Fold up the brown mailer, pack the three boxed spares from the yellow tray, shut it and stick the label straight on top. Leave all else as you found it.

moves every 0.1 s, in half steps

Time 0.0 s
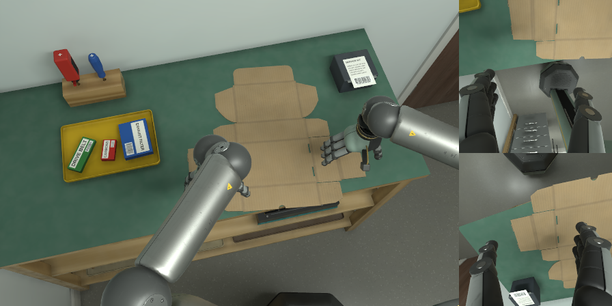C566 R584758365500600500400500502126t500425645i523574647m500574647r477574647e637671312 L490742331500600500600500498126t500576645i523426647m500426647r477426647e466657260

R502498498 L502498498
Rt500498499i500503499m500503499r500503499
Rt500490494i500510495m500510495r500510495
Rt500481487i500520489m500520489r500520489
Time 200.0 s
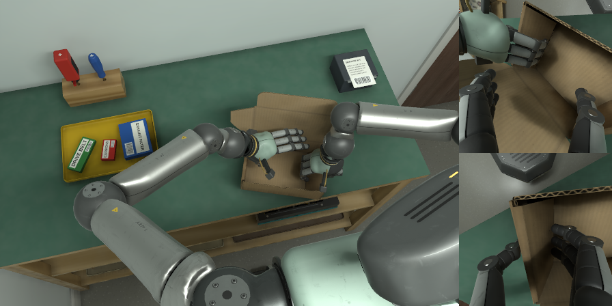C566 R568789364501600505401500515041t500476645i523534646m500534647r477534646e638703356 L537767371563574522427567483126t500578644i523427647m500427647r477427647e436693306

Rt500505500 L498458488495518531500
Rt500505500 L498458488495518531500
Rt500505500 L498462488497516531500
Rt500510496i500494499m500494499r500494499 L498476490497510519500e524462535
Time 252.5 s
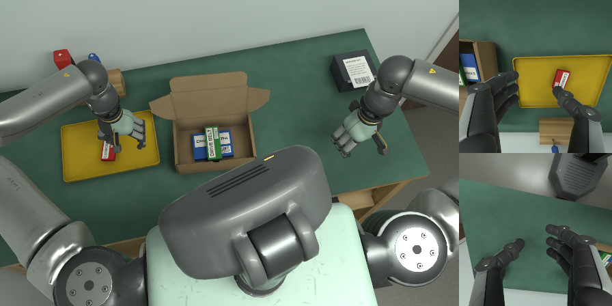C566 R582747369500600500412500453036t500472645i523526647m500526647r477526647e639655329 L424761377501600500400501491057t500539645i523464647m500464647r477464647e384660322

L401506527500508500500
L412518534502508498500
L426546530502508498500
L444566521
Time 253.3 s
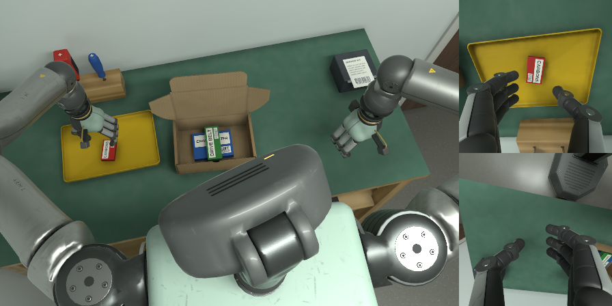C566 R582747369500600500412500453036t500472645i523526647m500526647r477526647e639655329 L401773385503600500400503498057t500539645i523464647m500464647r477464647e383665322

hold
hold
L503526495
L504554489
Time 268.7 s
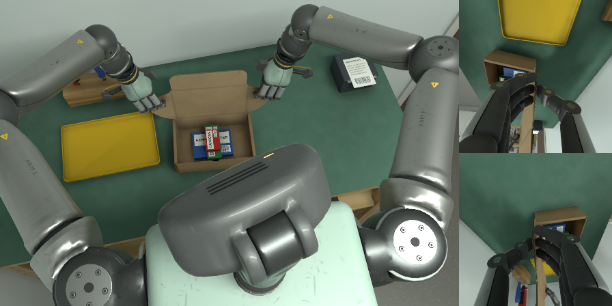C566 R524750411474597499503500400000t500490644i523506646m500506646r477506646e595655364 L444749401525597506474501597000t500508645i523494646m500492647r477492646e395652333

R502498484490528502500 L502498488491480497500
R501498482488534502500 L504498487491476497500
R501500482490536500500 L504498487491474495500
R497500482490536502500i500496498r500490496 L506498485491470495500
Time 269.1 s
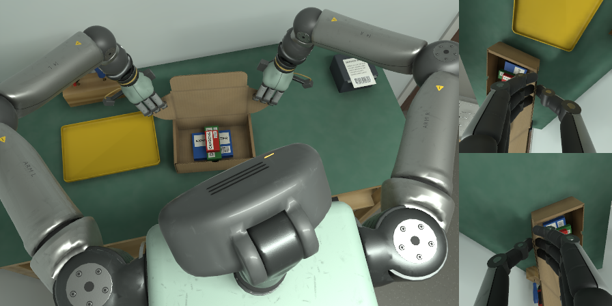C566 R524750408473596498478492403000t500490644i523505646m500506646r477507647e598657363 L445749399527596505457508590000t500507645i523495646m500492647r477491646e394654332

R495498483490538503500 L508498485491466495500
R495498483490538503500e510508497 L508496485491464495500
R494498485492538503500 L510496486493462493500
R492498485493536505500 L510498486493462493500i500502499m500511495r500509496
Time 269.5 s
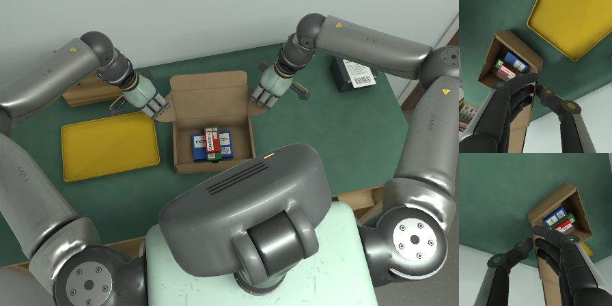C566 R523750405470595501451485414000t500490644i523505645m500506646r477507647e601659362 L447749396529595507434515574000t500507644i523495645m500492647r477490647e391657329

R492498485493536505500 L512498486493464493500
R492498487493536505500 L513496490495464493500e486508490
R492498485493538507500i500497499m500495498r500489495 L512498488495462491500e490508487
R492500487493536507500 L513498490495464491500
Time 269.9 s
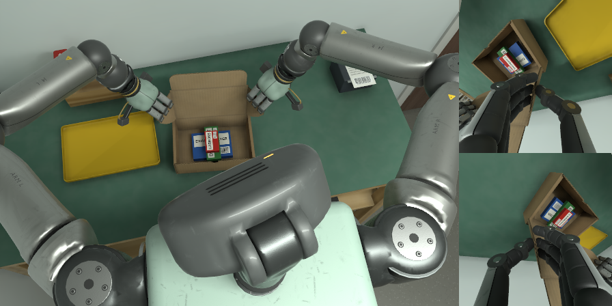C566 R521750403467594504433479429000t500490644i523505645m500506646r477507647e605662360 L449749395532594511419521555000t500507644i523495645m500492647r477490647e387659326

R490500487493536509500 L513498490497464492500
R490498487495538509500r500488494 L513496492497462492500
R488498490495538509500e508510497 L513498492497462490500
R488500490495536509500 L513498492498464490500t500487494r500511495
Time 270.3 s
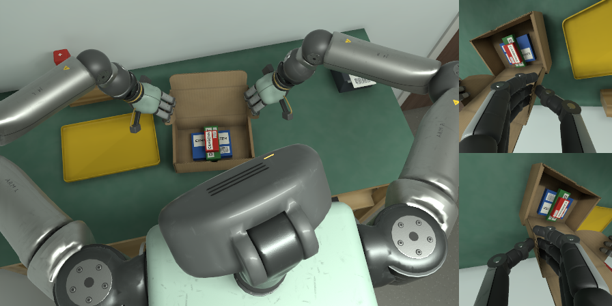C566 R518750400463592511416471454000t500490644i523505646m500506646r477507647e608666358 L452749393534592518408528527000t500507644i523495645m500492647r477489647e384662323

R488500490497536509500 L513498492500464490500
R488500488500538510500 L515500492502462490500
R488500488502538512500t500511495r500486493 L515500492504462489500
R490502487504536512500 L515500492507464491500
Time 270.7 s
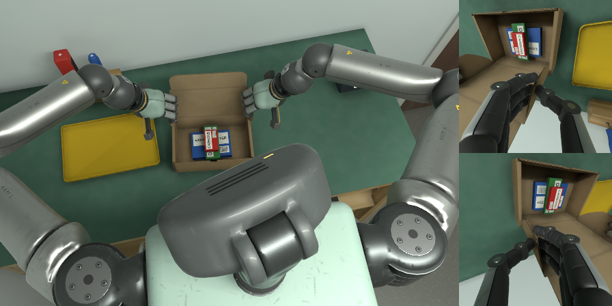C566 R515750399460589522409465478000t500491644i523505646m500506646r477508647e611669357 L456749392534589530406535502000t500507644i523495645m500492647r477489647e381665319

R490502487506534511500 L513502490509466491500t500488494i500501500m500512495r500513494
R493508481514526510500 L509506482515474494500
R498512474524516509500 L506510475524484496500
R503518467531506507500e529528475 L505516467532494499500
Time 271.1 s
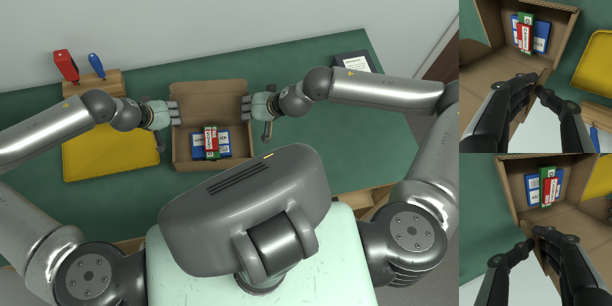C566 R514752395459582539409460488000t500491643i523505646m500507646r477508647e615674354 L458751389532583547408539493000t500507644i523495646m500491647r477488647e377670313

R504524463535500505500 L502520463537500502500
R506526463539498504500 L500524462539502506500
R507528467539496504500t500510496i500497499m500493497r500484492 L499526466539504506500
R508530471535494503500e533566448 L497526470535506507500e486538451
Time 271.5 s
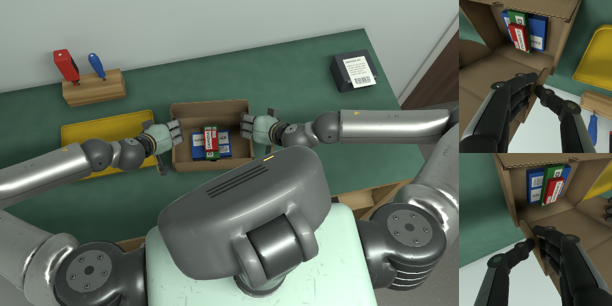C566 R514757388456568559411463475000t500491643i523505646m500507646r477508647e622683346 L458757381530568567407536505000t500507644i523495646m500491647r477488647e372679300

R510530474535494501500e526574445 L498526472533506507500
R511530480535492501500e516578445 L496526476533508507500
R513534482535490503500e507572452 L494530477535512505500t500489495m500513494r500515493
R514536484537486504500e498558464 L493534479537516504500
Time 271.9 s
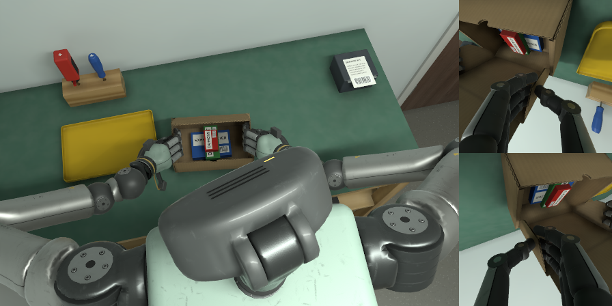C566 R516763383450552569413470460000t500491643i523505646m500507647r477509648e626698335 L458763377534552578407530520000t500507644i523495646m500491647r477488647e371687293

R512536488539486504500 L493534481539516504500
R512540488539486506500t500509496r500482491 L493536483539516502500
R514542488540488508500 L494538485538514500500
R513532492529492508500t500507498i500494498m500490496 L494528489530510499500
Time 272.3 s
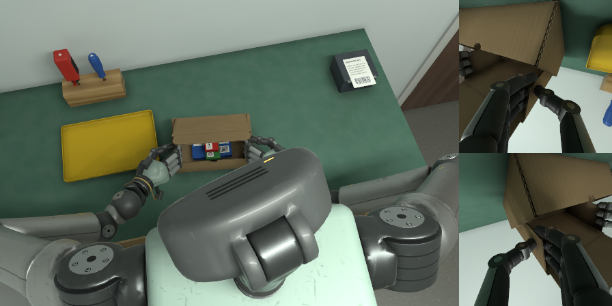C566 R516770380440530574420478444000t500493643i523507647m500509647r477510648e623709330 L458770374543531585410522537000t500506644i523493646m500490648r477488647e374697291

R512516498 L495512493t500491496i500503499m500515493r500516493
R510508500506500499500
R510504500
hold
Rt500506498i500493497
Rt500503499i500497499m500495498r500491496
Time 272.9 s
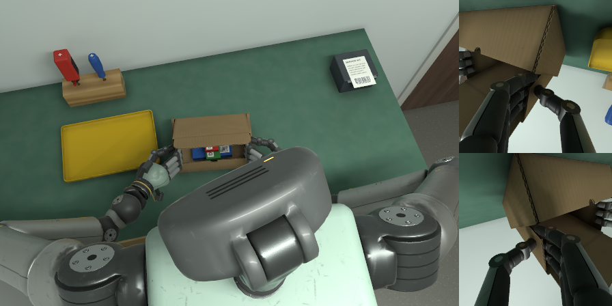C566 R516771380439528575420479443000t500493643i523507647m500509647r477510648e622711329 L458771374544528585410521539000t500506644i523493646m500490648r477488647e375700291

Rt500499500i500500501m500500501r500501500
Ri500501500m500501500
Lt500492497m500516493r500517492
Rt500498500i500499499m500499499r500498499
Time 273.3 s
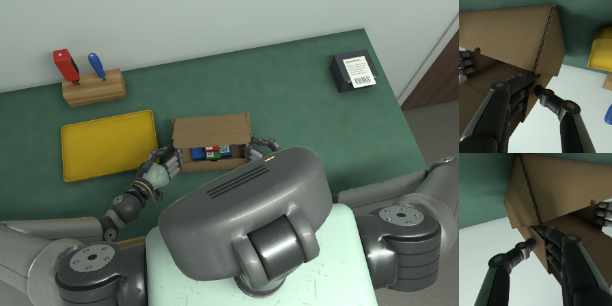C566 R517771380440528575420479443002t500492643i523511648m500513649r477514649e622711329 L458771374543528585410521539000t500506644i523493646m500490648r477488647e375700291

Rt500498500i500500499m500499499r500498499
Rt500494500i500504498m500503498r500502498
Rt500490501i500508498m500506497r500505497
Rt500487501i500511497m500509497r500507496
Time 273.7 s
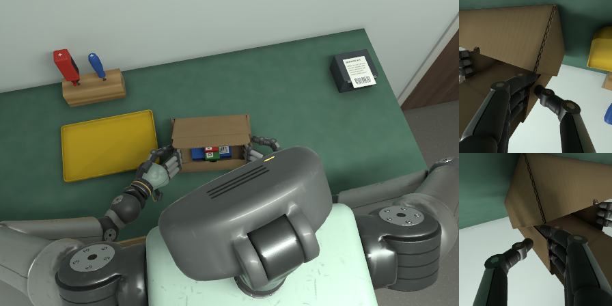C566 R517771380440528575420479443015t500485644i523517647m500519647r477520648e622711329 L458770374543528586410521538000t500506644i523494646m500491648r477489647e375700291

Rt500490501i500510498m500507498r500506497
Rt500494501i500504500m500505499r500503498
Rt500496500i500501501m500502500r500502498
R513492480500500502500t500494500i500503501m500503501r500504499 L502500498502500500500
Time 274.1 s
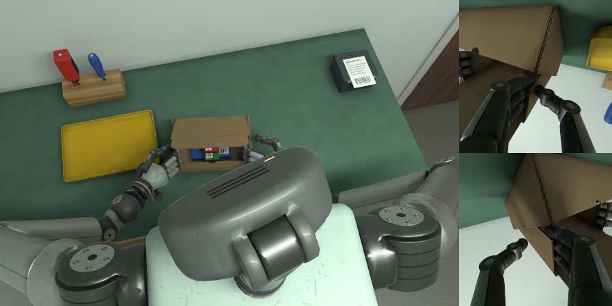C566 R517771380440527575420479443029t500477645i523523646m500524646r477526645e622711329 L457770374543528586410520539000t500506644i523494646m500491648r477489647e375700290

R535480450499500504500m500502501r500504500
R534474442494502511500e533484475
R517474453489504522500i500499500r500496500
R502476463486504528500m500494499r500491499
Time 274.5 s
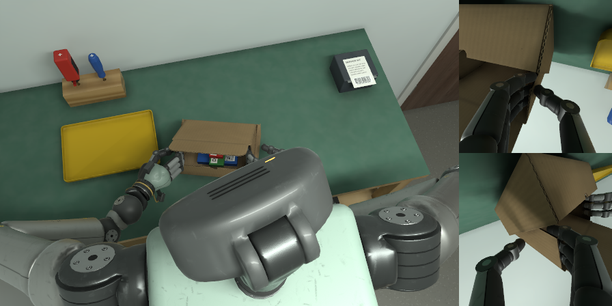C566 R520767369438526574422467447040t500473645i523527647m500531647r477538647e627710324 L460770373544528585411521540000t500505644i523492647m500490648r477488647e376700291

R497476466485504533500m500493499r500488498 L484500502t500494497m500517492
R495476466485502535500m500492499r500484498 Li500505498
R495474464483502535500r500482497 Lt500489494i500508496m500512495r500510496
R494472462483504537500m500495499r500480496
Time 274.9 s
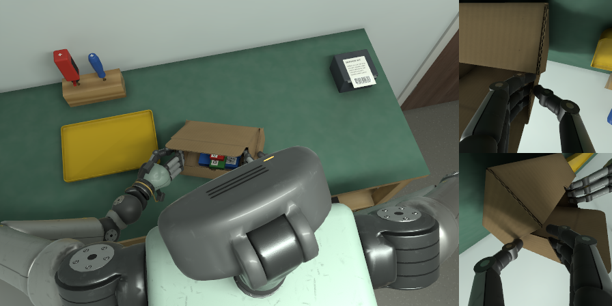C566 R517763363436522573429445455039t500468645i523526647m500525647r477537648e627712321 L459770373544528585411521540000t500504643i523492647m500489648r477488648e376700291

R493472465484504539500t500507499i500497500m500497499r500495498 Lm500513495
R489472467484504541500t500515497i500495499m500495499r500494498e495512491 Lr500512495
R481476470485504537500t500517495i500492498m500495498r500500499e485520496 Li500505498
R474478476485506533500t500497501i500502501m500503501r500497501
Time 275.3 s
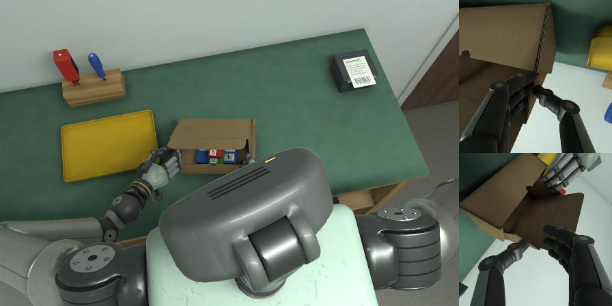C566 R514757356434514574445423466020t500482642i523521645m500520645r477529646e626715319 L458770374543528586410520539000t500504643i523493646m500490648r477488647e375700290

R469478481485508533500i500504501m500505501
R463478485485510533500i500505501r500498501
R460478492484512531500e462546476
R457478495484512529500e460550464
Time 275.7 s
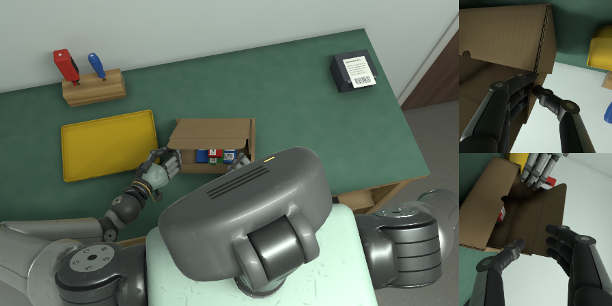C566 R506752354438508578463409480035t500473645i523526647m500525647r477526647e619724315 L458770374543528586410520539000t500504643i523493646m500490648r477488647e375700290

R457478495484514529500t500499500e457552458
R459478494484514529500e453552457
R459476494484514529500e450550453
R459478494484512529500e446546452
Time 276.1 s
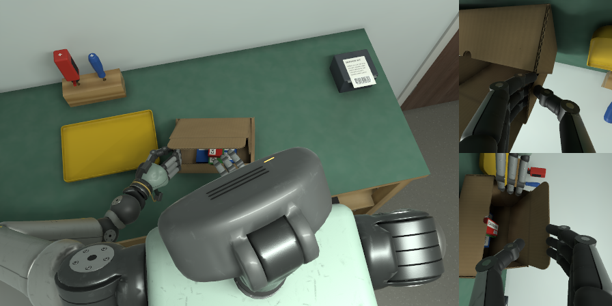C566 R496748353445505583483402495035t500472645i523526647m500526647r477526647e608736305 L457770374543528586410520539000t500504643i523493646m500490648r477488647e375700290

R459478494484512529500e443542448
R459482496484512529500e438538455
R456486501484512531500e433534460
R454490505484512531500e433528458
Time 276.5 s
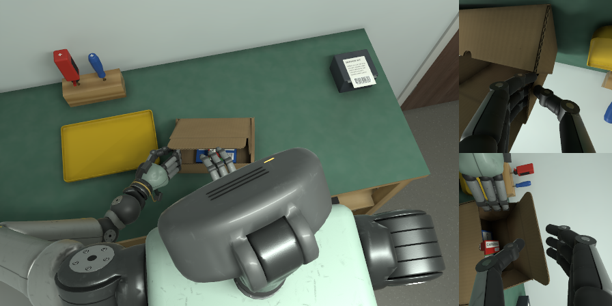C566 R486744353452504588506400508035t500472645i523526647m500526647r477526647e595744295 L457770374543528586410520539000t500504643i523493646m500490648r477488647e375700290

R455496509486510530500e433522462
R465500507489506524500
Li500504499
hold
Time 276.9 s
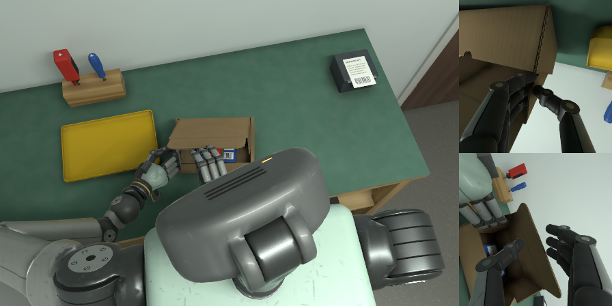C566 R480744355455503589520403513035t500472645i523526647m500526647r477526647e585748290 L457770374543528586410520539000t500504643i523493646m500490648r477488647e375700291

hold
hold
hold
R488486504502510498500
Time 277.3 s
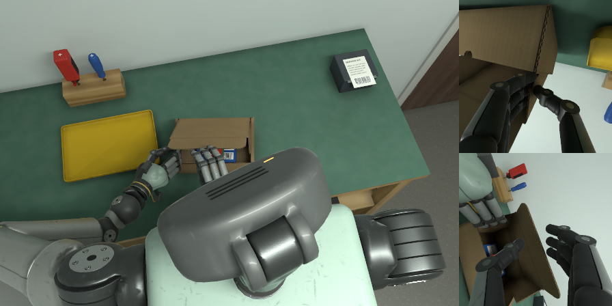C566 R480744355456503590519403513035t500472645i523526647m500526647r477526647e585748290 L457770374543528586410520539000t500504643i523493646m500490648r477488647e375700291

R478478514504518497500t500502500i500498500m500498500r500498500e433514472
R479486521502514498500t500505500i500495500m500495500r500495500
R490502528502508498500t500505500i500495500r500495500
R499512533t500505500i500495500m500495500r500495500
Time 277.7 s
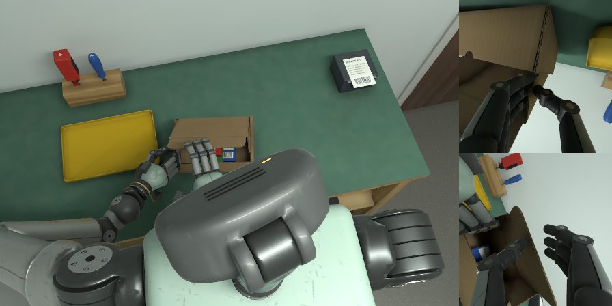C566 R476743360464502593519402509027t500476645i523522647m500521647r477521647e574749287 L457771373543528586410520539000t500504643i523493646m500490648r477488647e375700291

R505518532t500503500i500498500m500499500r500498500
R504518516503498495500t500510497i500495499m500495499r500495499
R502516500507496491500t500502500i500497500m500497500r500497500
R501516492508496489500t500504500i500495500m500495500r500495500
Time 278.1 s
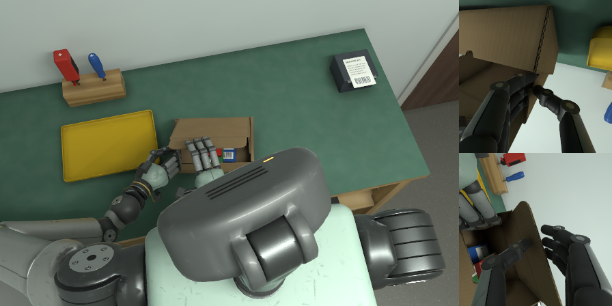C566 R477747363463501593514401506018t500482644i523517646m500517646r477517646e575749290 L457770373543528586410520539000t500504643i523493646m500490648r477488647e375700290

R501516492510496488500t500502501i500496500m500496500r500496500
R503518493510496488500t500503501i500495500m500496500r500495500
R503518493508496489500t500504500i500500499m500496500r500495500
R501508496505498493500t500505500i500500499m500501500r500496500
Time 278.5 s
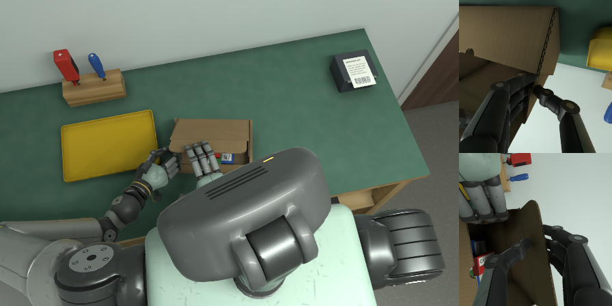C566 R477750362460498592506400500011t500485645i523517647m500513646r477512646e578749290 L457771373543528586410520539000t500505643i523493646m500490648r477488647e375700290

Rt500505500m500501500r500495500
R502498498t500505500r500495500
Rt500505500i500499500r500495500
Rt500505500i500499500r500495500
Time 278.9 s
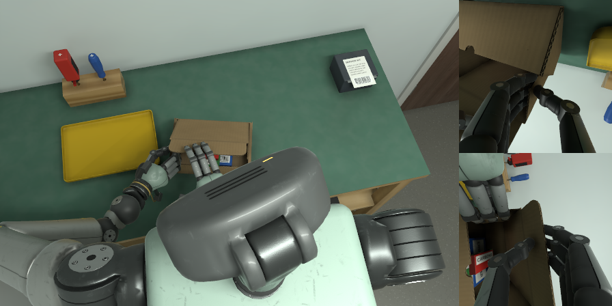C566 R476750362460497592505400500007t500490645i523518647m500515646r477507647e578749291 L457771373543528586410520539000t500505643i523493646m500490648r477488647e375700290

Rt500505500 Lt500492496i500502499m500510496r500509496
Rt500507497i500495498m500496499r500496498 Lt500497499i500501500m500503499r500503499
Rt500513492i500490496m500492497r500492495 Lt500501500i500499500m500499500r500499500
Rt500518489i500487495m500489496r500489494
Rm500491497 Lt500501500i500499500m500499500
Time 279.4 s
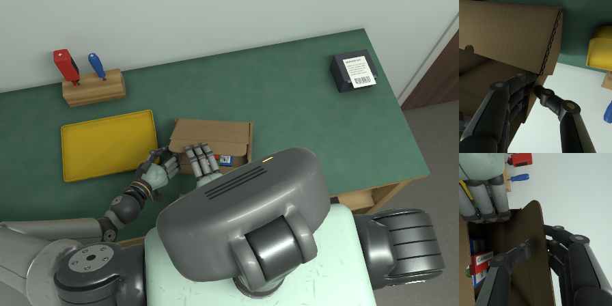C566 R476750362460498592505400500001t500493644i523517646m500512646r477506646e578749291 L457771373543528586410520539000t500506644i523492647m500488648r477487648e375700290

Ri500487496r500489495 Lt500501500i500499500r500500499
Lt500503500i500496500m500497500r500498500
Ri500488496 Lt500509500i500493500m500495499r500494499
Lt500515501i500490500m500493499r500492499
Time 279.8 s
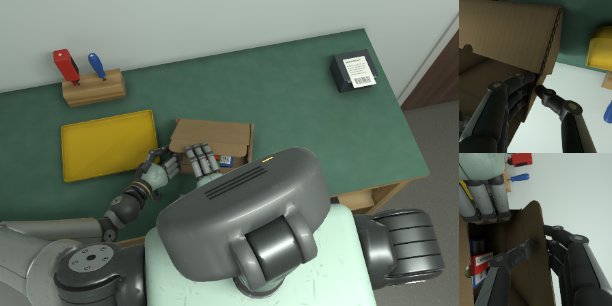C566 R477750362460498592505400500000t500494644i523516646m500511646r477505646e578749290 L457771374543528586410520539006t500510644i523489647m500486648r477484648e375700290

Lt500518500i500489500m500491499r500491499
Lt500511501m500494499r500495500
Lt500505500r500498500
Lr500501500
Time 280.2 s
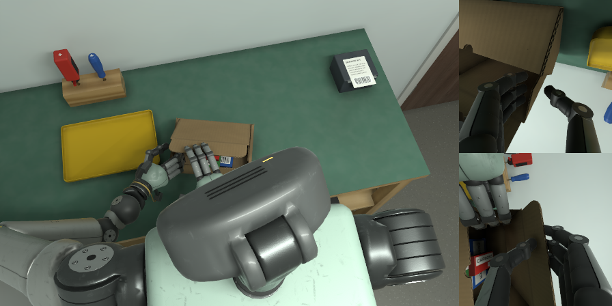C566 R477750362460498592505400500000t500494644i523516646m500511646r477505646e578749290 L457771374543528586410521539028t500524645i523478647m500478647r477477647e375700290

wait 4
L504500499
hold
hold
hold
Lt500497500i500503500m500504500r500504500
Lt500496500i500505500m500505500r500505500
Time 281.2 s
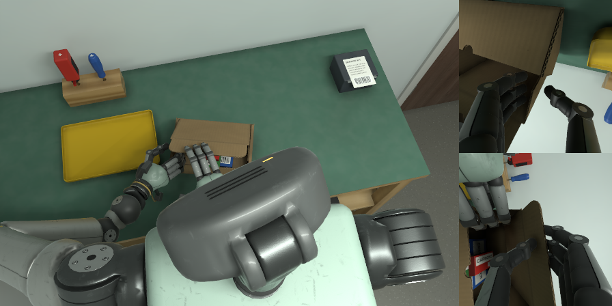C566 R477750362460498592505400500000t500494644i523516646m500511646r477505646e578749290 L458771374543528586410521539027t500524645i523478647m500479647r477479647e376700291

Li500505500m500505500r500505500
Lt500496500i500505500m500505500r500505500
Lt500496500i500505500m500505500r500505500
Lt500496500i500505500m500505500r500505500
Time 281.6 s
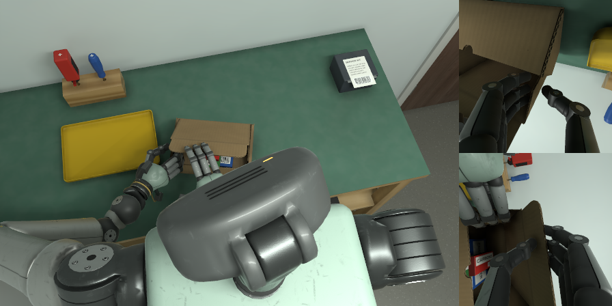C566 R477750362460498592505400500000t500494644i523516646m500511646r477505646e578749290 L458771374543528586410521539016t500519644i523484647m500485647r477485647e376700291

Lt500496501i500505500m500505500r500505500
Lt500496501i500505500m500505500r500505500
Lt500496500i500505500m500505500r500506500
Lt500495500i500505500m500505500r500501500
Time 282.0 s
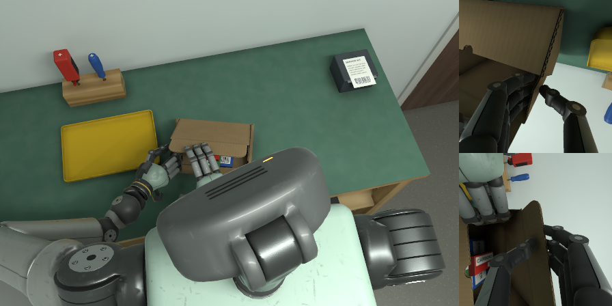C566 R477750362460498592505400500000t500494644i523516646m500511646r477505646e578749290 L458771374543528586410520539006t500515645i523490647m500491647r477489647e376700291

Lt500494500i500505500m500505500r500500499
Lt500495500i500504500
Lt500499500i500501500m500502499r500502499
Rt500516492i500487495m500492497 Lt500495497i500502498m500505497r500506498
